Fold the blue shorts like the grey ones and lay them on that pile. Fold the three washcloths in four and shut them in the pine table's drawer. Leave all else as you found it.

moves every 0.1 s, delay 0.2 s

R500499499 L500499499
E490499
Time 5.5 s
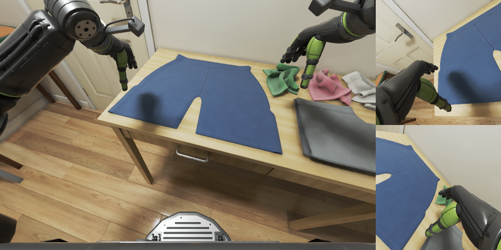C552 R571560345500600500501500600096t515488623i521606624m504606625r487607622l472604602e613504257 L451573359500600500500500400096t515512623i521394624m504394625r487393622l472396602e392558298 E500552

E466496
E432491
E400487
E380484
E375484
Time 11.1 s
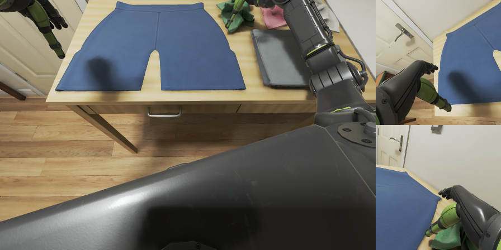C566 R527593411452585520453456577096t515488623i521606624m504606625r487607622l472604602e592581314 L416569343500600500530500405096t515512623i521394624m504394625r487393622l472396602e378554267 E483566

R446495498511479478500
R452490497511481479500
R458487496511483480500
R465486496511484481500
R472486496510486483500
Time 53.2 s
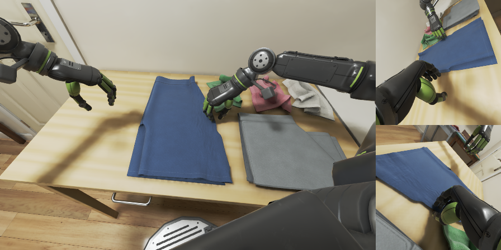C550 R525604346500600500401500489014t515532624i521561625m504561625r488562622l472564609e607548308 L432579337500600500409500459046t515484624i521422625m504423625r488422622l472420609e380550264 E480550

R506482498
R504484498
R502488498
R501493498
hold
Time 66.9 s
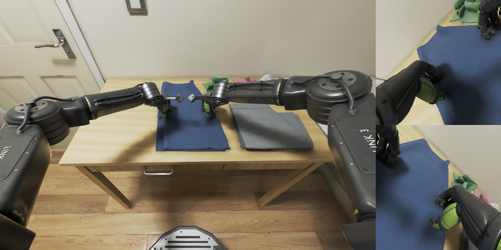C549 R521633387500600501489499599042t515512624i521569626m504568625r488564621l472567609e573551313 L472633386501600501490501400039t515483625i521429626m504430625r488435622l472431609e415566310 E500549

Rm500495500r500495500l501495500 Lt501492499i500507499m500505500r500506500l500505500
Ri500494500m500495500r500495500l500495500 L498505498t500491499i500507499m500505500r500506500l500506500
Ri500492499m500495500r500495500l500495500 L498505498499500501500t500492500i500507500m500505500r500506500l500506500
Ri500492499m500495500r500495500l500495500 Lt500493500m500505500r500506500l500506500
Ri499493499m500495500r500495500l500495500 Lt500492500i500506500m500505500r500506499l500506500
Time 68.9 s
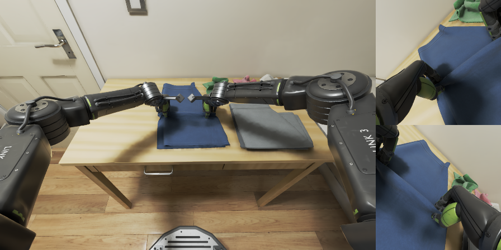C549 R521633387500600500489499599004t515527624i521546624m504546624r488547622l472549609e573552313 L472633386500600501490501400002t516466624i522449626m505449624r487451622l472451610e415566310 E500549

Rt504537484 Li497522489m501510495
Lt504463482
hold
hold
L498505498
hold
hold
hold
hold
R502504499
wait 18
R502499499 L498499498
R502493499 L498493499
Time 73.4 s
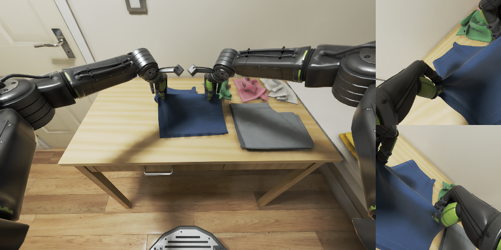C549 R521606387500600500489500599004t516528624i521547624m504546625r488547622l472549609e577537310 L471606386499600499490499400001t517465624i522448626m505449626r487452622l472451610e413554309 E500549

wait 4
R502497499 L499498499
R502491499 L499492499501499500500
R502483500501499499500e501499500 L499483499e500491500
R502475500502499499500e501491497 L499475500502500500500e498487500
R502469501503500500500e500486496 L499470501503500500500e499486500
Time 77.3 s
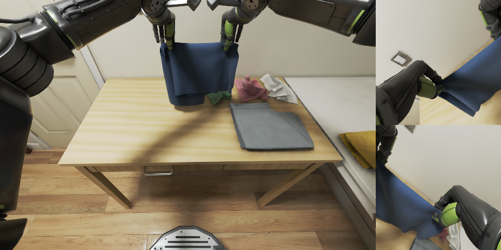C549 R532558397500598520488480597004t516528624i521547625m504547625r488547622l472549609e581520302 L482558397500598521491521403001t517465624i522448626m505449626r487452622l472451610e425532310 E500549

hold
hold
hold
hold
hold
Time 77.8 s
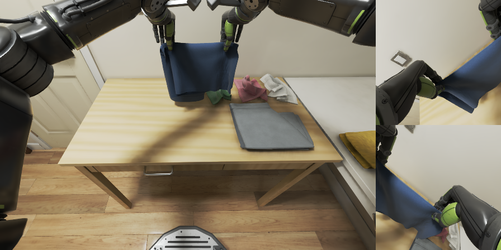C549 R532558397500598520488480597004t516528624i521547625m504547625r488547622l472549609e581520302 L482558397500598521491521403001t517465624i522448626m505449626r487452622l472451610e425532310 E500549

hold
hold
hold
hold
hold
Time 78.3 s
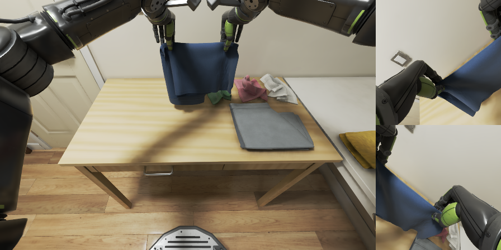C549 R532558397500598520488480597004t516528624i521547625m504547625r488547622l472549609e581520302 L482558397500598521491521403001t517465624i522448626m505449626r487452622l472451610e425532310 E500549

hold
hold
hold
hold
hold
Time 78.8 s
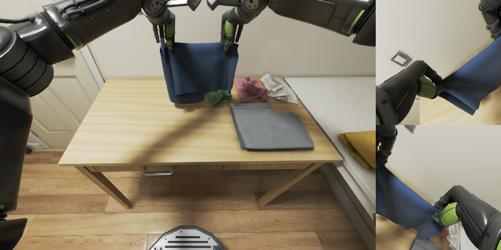C549 R532558397500598520488480597004t516528624i521547625m504547625r488547622l472549609e581520302 L482558397500598521491521403001t517465624i522448626m505449626r487452622l472451610e425532310 E500549

hold
hold
hold
hold
hold
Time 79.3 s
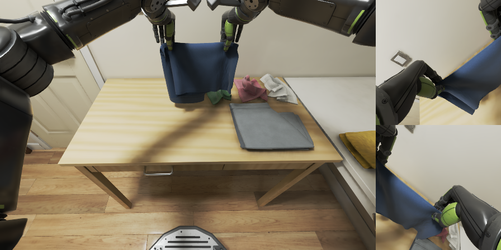C549 R532558397500598520488480597004t516528624i521547625m504547625r488547622l472549609e581520302 L482558397500598521491521403001t517465624i522448626m505449626r487452622l472451610e425532310 E500549

hold
hold
hold
hold
hold
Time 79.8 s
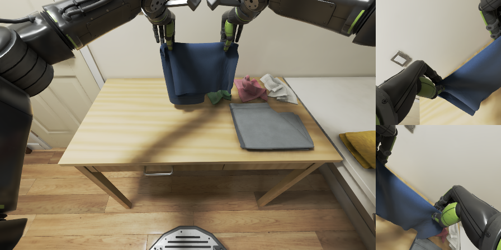C549 R532558397500598520488480597004t516528624i521547625m504547625r488547622l472549609e581520302 L482558397500598521491521403001t517465624i522448626m505449626r487452622l472451610e425532310 E500549

hold
hold
hold
hold
hold
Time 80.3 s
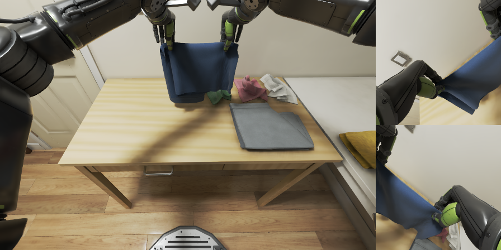C549 R532558397500598520488480597004t516528624i521547625m504547625r488547622l472549609e581520302 L482558397500598521491521403001t517465624i522448626m505449626r487452622l472451610e425532310 E500549

hold
hold
hold
hold
hold
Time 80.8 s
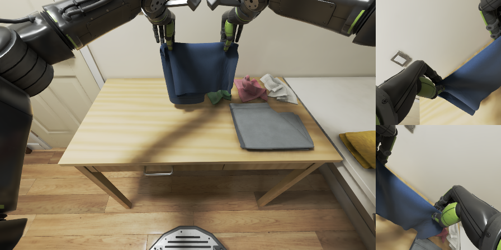C549 R532558397500598520488480597004t516528624i521547625m504547625r488547622l472549609e581520302 L482558397500598521491521403001t517465624i522448626m505449626r487452622l472451610e425532310 E500549

hold
hold
hold
hold
hold
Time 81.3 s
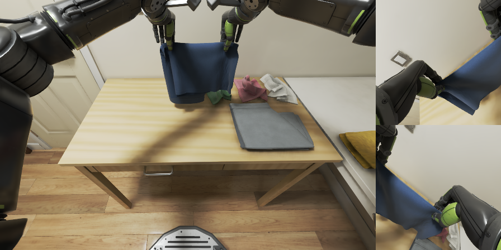C549 R532558397500598520488480597004t516528624i521547625m504547625r488547622l472549609e581520302 L482558397500598521491521403001t517465624i522448626m505449626r487452622l472451610e425532310 E500549

R504498499 L502499499
R508497499501500500500 L506498500501500500500
R512496500502500500500 L511497501502500500500
R515496501503500500500 L514496501502500501500
R516496501 L515496501502500501500
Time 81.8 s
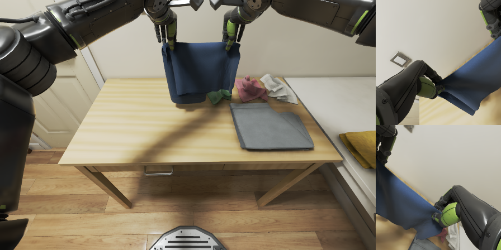C549 R535557398500598522488479597004t516528624i521547625m504547625r488547622l472549609e583520301 L485558397500598522491522403001t517465624i522448626m505449626r487452622l472451610e427532311 E500549

R515496500502500500500 L515495501502500500500
R514496500502500500500 L513496502502500500500
R512496500502500499500 L511496501502500500500
R509496500502500499500 L508497500
R506497500 L505497500501500500500
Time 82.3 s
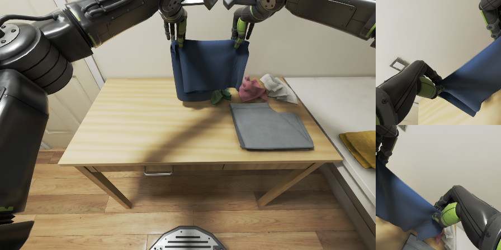C549 R542556399500597525488475596004t516528624i521547625m504547625r488547622l472549609e587521300 L492556399499597525490525404001t517465624i522448626m505449626r487452622l472451610e433532312 E500549

R503498499 L502498499501500500500
hold
hold
hold
L498498499
hold
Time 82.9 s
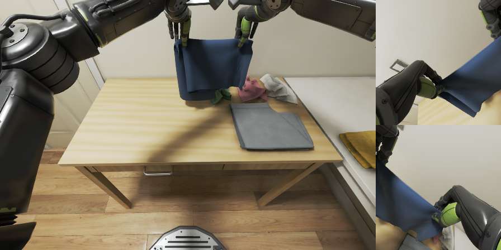C549 R544556399500597526488474596004t516528624i521547625m504547625r488547622l472549609e589522299 L495556399499597526490526404001t517465624i522448626m505449626r487452622l472451610e436531312 E500549

hold
B500496500
B500487500
B500476500
L504499498 B501467500
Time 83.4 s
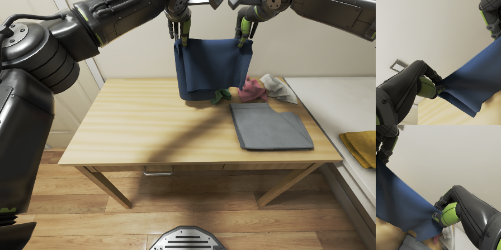C549 R544556399500597526488474596004t516528624i521547625m504547625r488547622l472549609e590522299 L495556399500597526490526404001t517465624i522448626m505449626r487452622l472451610e437531312 E500549

B501458500
R504499499 B501451501
B501446501
B501443501
B500442500
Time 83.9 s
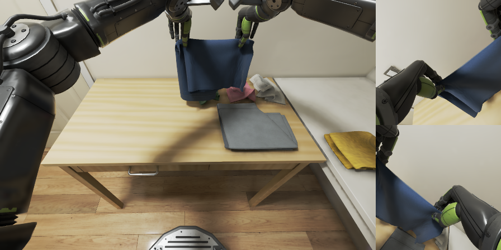C549 R545556399500597526488474596004t516528624i521547625m504547625r488547622l472549609e590522299 L495556399499597526490526404001t517465624i522448626m505449626r487452622l472451610e437532312 E500549

B500443500
B501446500
B501450501
B501457501
B501466501
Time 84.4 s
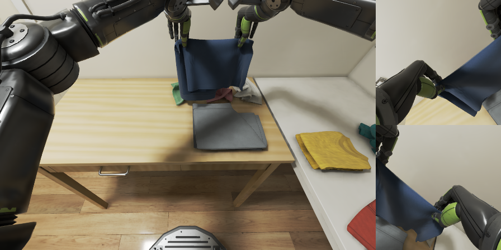C549 R544556399500597526488474596004t516528624i521547625m504547625r488547622l472549609e588522299 L495556399499597526490526404001t517465624i522448626m505449626r487452622l472451610e435532312 E500549

B501475500
B500485500
hold
hold
hold
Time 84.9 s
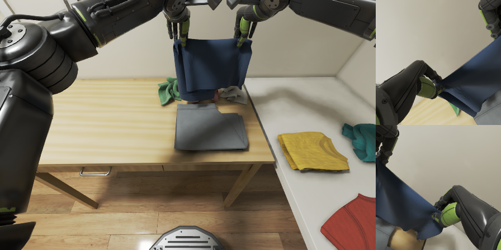C549 R543556399500597526488474596004t516528624i521547625m504547625r488547622l472549609e587522299 L494556399499597526490526404001t517465624i522448626m505449626r487452622l472451610e434532312 E500549

hold
hold
hold
hold
hold
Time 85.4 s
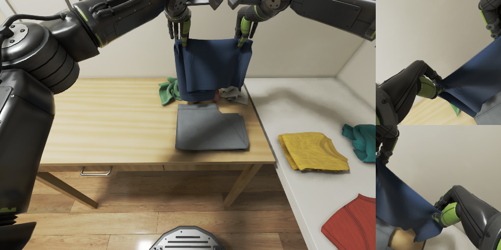C549 R544556399500597526488474596004t516528624i521547625m504547625r488547622l472549609e589522299 L495556399499597526490526404001t517465624i522448626m505449626r487452622l472451610e436532312 E500549

hold
L498499498
hold
hold
hold
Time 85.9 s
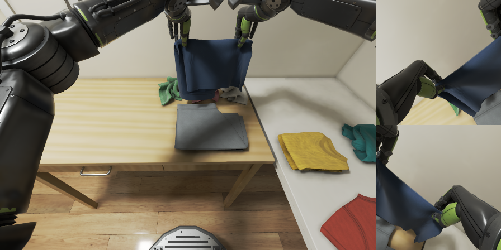C549 R544556399500597526488474596004t516528624i521547625m504547625r488547622l472549609e589522299 L495556399499597526490526404001t517465624i522448626m505449626r487452622l472451610e436532312 E500549

L499498499
hold
hold
hold
hold
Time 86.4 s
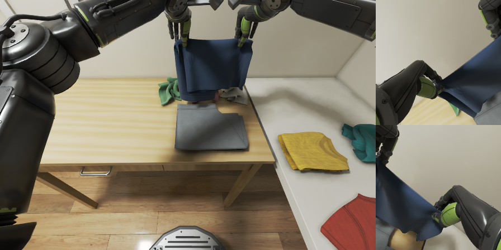C549 R544556399500597526488474596004t516528624i521547625m504547625r488547622l472549609e589522299 L495556399499597526490526404001t517465624i522448626m505449626r487452622l472451610e436532312 E500549

hold
hold
hold
hold
hold
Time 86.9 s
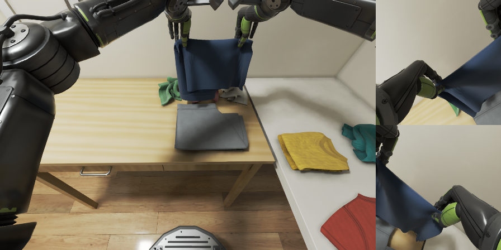C549 R544556399500597526488474596004t516528624i521547625m504547625r488547622l472549609e589522299 L495556399499597526490526404001t517465624i522448626m505449626r487452622l472451610e436532312 E500549

hold
hold
hold
hold
hold
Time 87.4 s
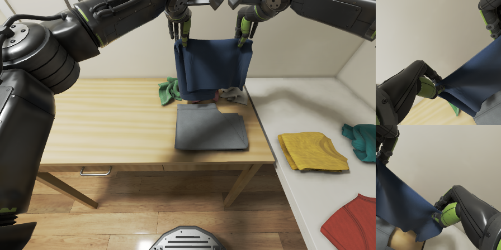C549 R544556399500597526488474596004t516528624i521547625m504547625r488547622l472549609e589522299 L495556399499597526490526404001t517465624i522448626m505449626r487452622l472451610e436532312 E500549

hold
hold
hold
hold
R499505499 L499505499
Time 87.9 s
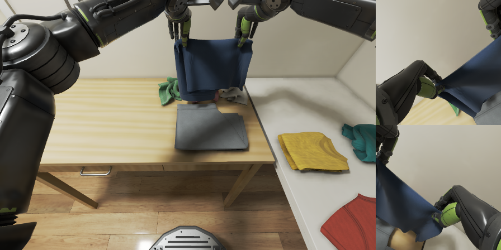C549 R544556399500597526488474596004t516528624i521547625m504547625r488547622l472549609e589522299 L495556399499597526490526404001t517465624i522448626m505449626r487452622l472451610e436532312 E500549

R499512499501501500500 L499511499
R499518499 L498517500501501500500
R499519498502501501500 L498519498502501499500
R500517492503501500500 L499518492503501499500
R499514485504500500500 L499515485504500500500
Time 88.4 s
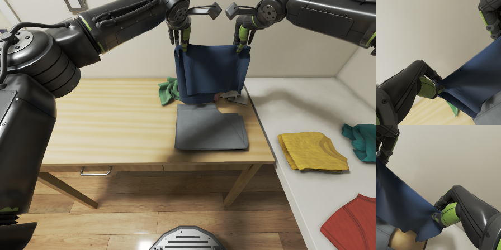C549 R544563400500596528490472596004t516528624i521547625m504547625r488547622l472549609e591525299 L495563399500596527490527404001t517465624i522448626m505449626r487452622l472451610e434535313 E500549

R499513478504500500500 L499513478505500500500
R499512475504500500500e516502489 L499512475505500500500e482504497
R499513476504500500500t504536485e514502490 L498513477504500500500e486504498
R499514479503499500500 L498514480e488506498
R499515481502500500500 L499516481502500500500e491507499
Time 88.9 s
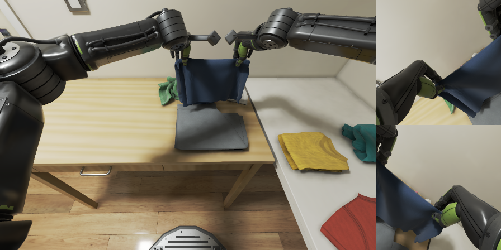C549 R544570391500594535490466593004t515528624i521547625m504547625r488547622l472549609e598526295 L495570391500594535489535407001t517465624i522448626m505449626r487452622l472451610e426538312 E500549

R499516481502500500500 L500515481502500500500
R500515481502500500500 L499515481502500500500
R500515481502500500500 L499515481503500500500
R499516481503500500500 L499516481503500500500
R499516482 L499516483502500500500
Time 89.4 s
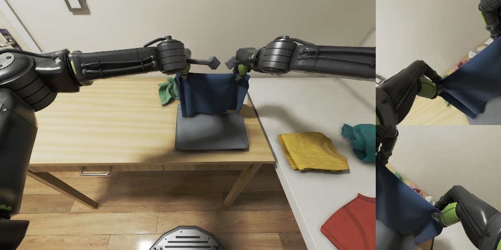C549 R544580380500592540490461591004t516529624i521548625m504547625r488547622l472549609e606531291 L495580380500592540489540409001t517465624i522448626m505449626r487452622l472451610e420543311 E500549

R499516483502500499500 L499516484502500500500
R499514485502500499500 L499514486502500500500
R500511489502500500500e502505499 L499511489
R499507492e502503499 L499507492501500500500
R499502495 L499503495
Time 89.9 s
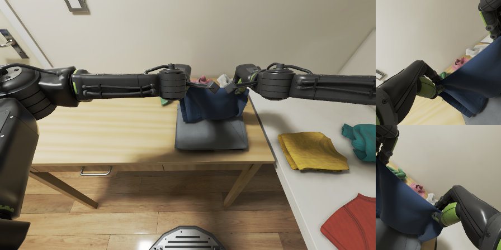C549 R544588373500590543490457590004t516529624i521548625m504547625r488547622l472549609e609536289 L495588373500590543489543410001t517465624i522448626m505449626r487452622l472451610e418547311 E500549

hold
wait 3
R499499499 L498498499
R498499499
hold
R499498499
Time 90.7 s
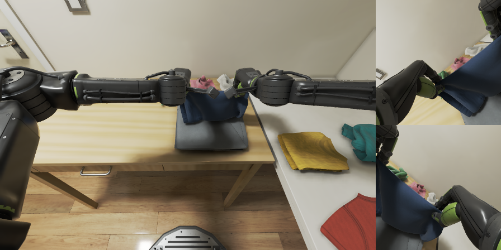C549 R544589372500590544490456589004t516529624i521548625m504547625r488547622l472549609e610537289 L495589372500590544489544411001t517465624i522448626m505449626r487452622l472451610e417549311 E500549

hold
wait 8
R500501494501500500500 L499501493501500500500e501497500
R500504488 L499504488e500501500
R500507483502500500500 L499507483502500500500e499506500
R500510480503500499500 L498509480503500500500e499508500
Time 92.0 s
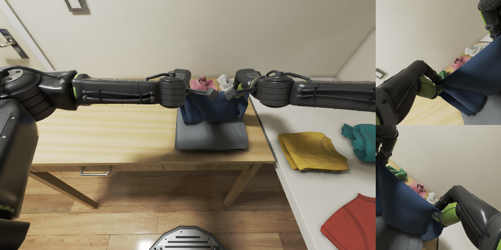C549 R544590371500590544490456589004t516529624i521548625m504548625r488547622l472549609e610538288 L495590370500590544489544411001t517464624i522448626m505449626r487452622l472451610e417548311 E500549

R500512479503500499500 L499511479503500500500e500508500
R500512479502500500500 L499512479502500500500e499509500
R500513479502500500500 L499513479502500500500e501510501
R500512481503500500500e502505498 L499512481503500500500e501509500
R499514482502500500500e503511498 L499514482502500500500e502510501
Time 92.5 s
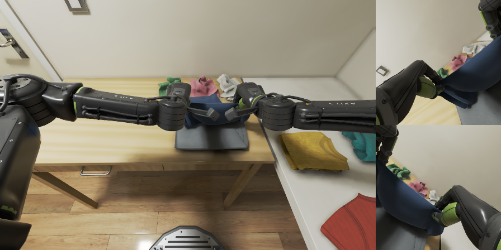C549 R544596361500587549490452587004t516529624i521548625m504548625r488547622l472549609e614542286 L495596361500587548489548413001t517464624i522447626m505449626r487452622l472451610e416552311 E500549

R499515483502500499500e503515498 L498515482502500500500e503511500
R500516483502500499500e503515498 L499515483502500500500
R500516483502500500500e501512499 L499517483502500500500
R500517483503500500500 L499517484503500500500
R499517484503500500500 L499517484503500500500
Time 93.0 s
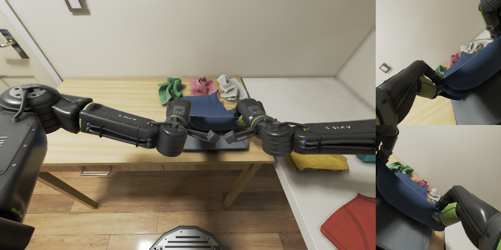C549 R544605352500585552489448585004t516530624i521548625m504548626r488547622l472549609e616549284 L495605352500585552489552415001t517464624i522447626m505449626r487452622l472451610e417558312 E500549

R499517484502500500500 L499517484502500500500
R499517484502500500500 L499517484502500500500
R500517484502500500500 L498518484502500500500
R500517484502500500500 L498517484502500500500e507513499
R500515486e500518496 L499516485502500500500e508512499
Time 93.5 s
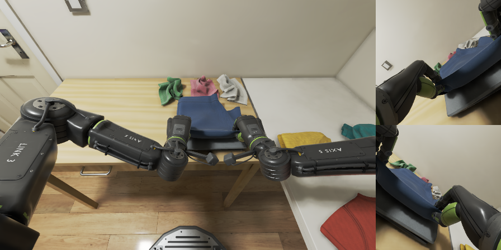C549 R544614344500583556490444582004t516530624i521548625m504548626r488547622l472549609e616557284 L495614344500583556489556418001t517464624i522447626m505449626r487452622l472451610e420566311 E500549

R500514487502500499500 L499514487e507511499
R500511490 L499511490501499500500
R499507493 L499507493
R499503496 L498504496
hold
